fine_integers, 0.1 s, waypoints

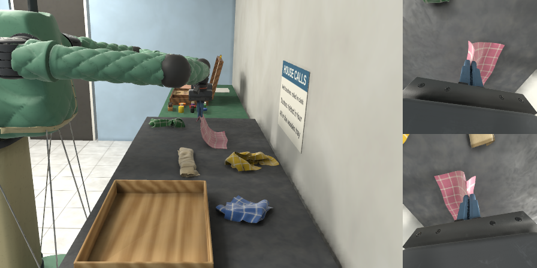R 714 249 1008, 0 0 -100, -100 -1 0, 2. L 719 440 1008, 0 -1 -100, 100 0 0, 2. Base. Camera 720 -1458 1431, 0 96 -29, 100 0 2
71398,24938,100795,-22242,22108,8,232,71877,44034,100790,22132,22177,-59,244,0,0,0

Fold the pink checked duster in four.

68859,24833,105118,-22318,22185,-2,38,68950,44137,105090,22159,22295,-18,0,0,4,1
